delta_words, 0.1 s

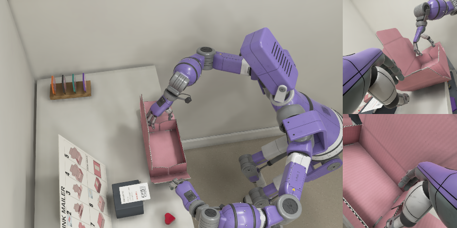R -33 1478 1208, 4 100 3, -88 5 -48, 71, tips 15 4 124, 21 90 125, 4 90 125, -13 92 121. L 47 1439 835, -31 81 49, 44 58 -68, 29, tips 15 -25 124, 21 -69 125, 4 -69 125, -12 -69 121. Base. Camera 1559, 1 76 65, 100 -1 0

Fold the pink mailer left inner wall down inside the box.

R down 11 away 1 tipright 1t501500500i500500500m500500500r500503501 L left 4 down 30 away 8 cw 5 open 1t500500500i500500500r500499500 B500500500
